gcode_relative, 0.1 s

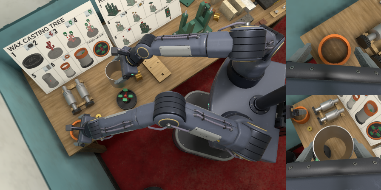R 615 49 1013, 54 25 -80, 42 -91 0, 89. L 729 324 871, 58 11 -81, 18 -98 -1, 110. Base. Camera 399 347 1873, 9 -25 -96, -96 -27 -2

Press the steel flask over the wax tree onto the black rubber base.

T1 G91 G1 X-9.9 Y13.8 Z0.1 A0.0 B0.0 C0.0 S79.1
